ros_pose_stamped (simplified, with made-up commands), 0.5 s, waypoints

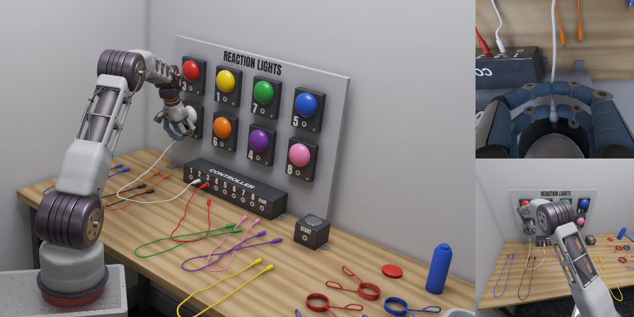R 964 -357 157, 19 -26 -95, 80 60 0, 0, tips 18 -8 131, 18 3 132, -18 8 132, -18 -14 131. Base. Camera -925 -74 893, 89 -24 -39, -23 -97 8
pose: {position: {x: 0.9637, y: -0.3572, z: 0.1571}, orientation: {x: 0.439, y: 0.884, z: -0.072, w: 0.146}}
gripper: {position: 0.0000}
thumb: {thumb_x: 0.0184, thumb_y: -0.0084, thumb_z: 0.1309}
index: {index_x: 0.0184, index_y: 0.0032, index_z: 0.1325}
middle: {middle_x: -0.0184, middle_y: 0.0085, middle_z: 0.1319}
ring: {ring_x: -0.0184, ring_y: -0.0136, ring_z: 0.1311}
base: {forward: 0.0000, left: 0.0000, turn_left: 0.000}

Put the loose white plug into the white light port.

pose: {position: {x: 0.9668, y: -0.3628, z: 0.1607}, orientation: {x: 0.439, y: 0.883, z: -0.073, w: 0.147}}
gripper: {position: 0.0002}
thumb: {thumb_x: 0.0184, thumb_y: 0.0146, thumb_z: 0.1119}
index: {index_x: 0.0184, index_y: -0.0297, index_z: 0.0993}
middle: {middle_x: -0.0184, middle_y: -0.0243, middle_z: 0.1014}
ring: {ring_x: -0.0184, ring_y: 0.0192, ring_z: 0.1036}
base: {forward: -0.0003, left: 0.0003, turn_left: 0.001}
